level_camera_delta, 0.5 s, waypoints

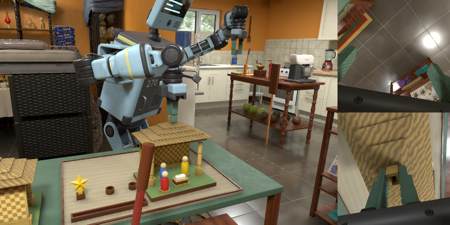R 15 232 838, 1 100 0, 43 0 -91, 17. L 378 20 1456, 0 100 0, 52 0 85, 110. Base. Camera 467, 0 25 97, 100 -2 0

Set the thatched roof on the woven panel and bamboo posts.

R500515500500500499483 L500500500 B500500500
